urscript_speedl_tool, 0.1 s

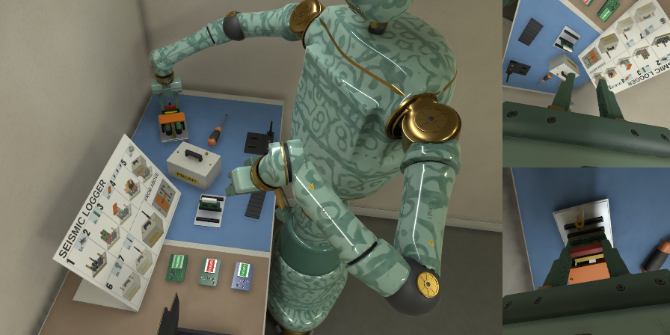R -280 937 1136, 2 100 -1, 97 -1 25, 47. L 3 649 501, -40 85 35, -89 -26 -38, 34. Base. Camera 1040, 4 75 66, 100 -5 0

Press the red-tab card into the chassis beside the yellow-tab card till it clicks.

speedl(in_tool([0.005, 0.000, 0.017, 0.00, 0.00, 0.00]), a=5) # right
rq_move(167) # right
speedl(in_tool([0.000, 0.000, 0.000, 0.00, 0.00, 0.00]), a=5) # left
rq_move(176) # left
set_base([0.000, 0.000, 0.00])
